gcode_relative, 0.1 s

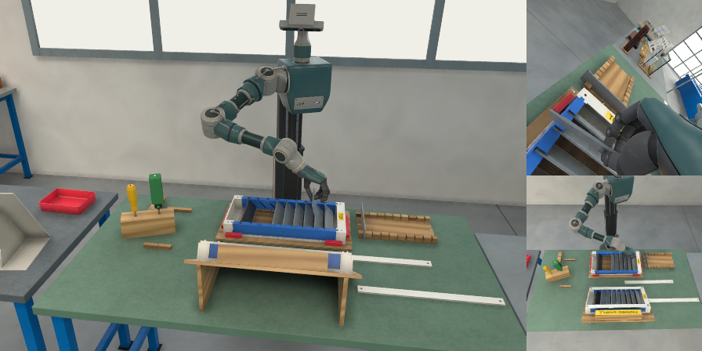R 534 -97 118, 12 6 -99, 33 94 10, 0, tips 15 32 125, 22 44 118, 5 44 115, -13 68 122, -28 70 109. Base. Camera 1923 -676 926, -87 23 -43, 26 97 0

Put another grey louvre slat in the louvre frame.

G91 G1 X-7.3 Y-22.3 Z0.1 A2.4 B-1.4 C0.4 S0.0
